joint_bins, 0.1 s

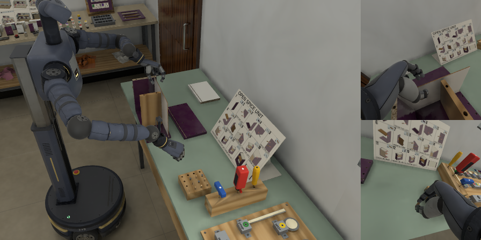R joints 81 68 -106 87 67 -29 53, 599 -408 960, 6 23 -97, 97 -23 0, 0, tips 15 35 124, 16 55 126, 6 44 72, -10 40 65, -21 39 58. L joints 67 32 -68 120 33 -84 96, 538 19 1124, 18 -40 -90, -98 -18 -12, 34, tips 15 -22 124, 24 -71 125, 6 -71 125, -10 -40 66, -22 -40 59. Torso joints 798. Base. Camera 476 -1526 2086, 10 77 -63, 99 -12 1

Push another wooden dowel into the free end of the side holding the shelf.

124 125 132 138 109 120 149 0 128 128 128 128 128 128 128 128 128 128 128 128 128 128 128 128 128 128 128 128 128 128 90 128 128 128 128 128 128 128 128 128 128 128 128 128 128 128 128 128 128 128
